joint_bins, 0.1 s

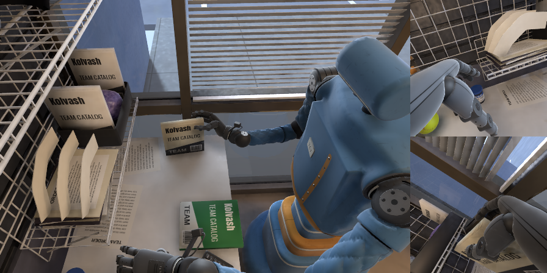R joints 0 12 -13 111 104 46 -6, 543 -311 951, 98 13 14, 13 -99 0, 57, tips 17 10 123, 27 83 125, 6 83 124, -16 84 121. L joints 47 25 -9 87 43 -65 16, 693 268 1013, 31 -42 -85, -95 -3 -32, 96, tips 17 13 122, 29 -106 123, 6 -107 125, -18 -107 121. Torso joints 349. Camera 534 515 1758, -3 -67 -74, -100 4 0

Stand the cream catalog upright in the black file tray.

132 127 127 118 122 127 136 137 128 131 128 128 125 128 128 125 128 128 126 128 128 128 128 128 128 128 128 255 128 128 128 128 128 128 128 128 128 128 128 128 128
